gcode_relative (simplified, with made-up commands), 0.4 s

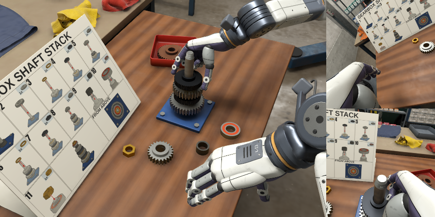R 647 -263 860, 26 43 -87, 86 -52 0, 59, tips 15 -4 124, 15 97 126, 6 44 74, -10 41 66, -22 39 59. L 543 121 929, 0 0 -100, -100 0 0, 96, tips 15 12 123, 21 -106 124, 4 -106 125, -13 -107 122, -28 -104 102. Base. Camera 600 469 1435, 11 -72 -69, -99 -16 0

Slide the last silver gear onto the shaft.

T1 G91 G1 X-4.6 Y-2.3 Z56.5 A-3.0 B1.8 C0.4 S59.5
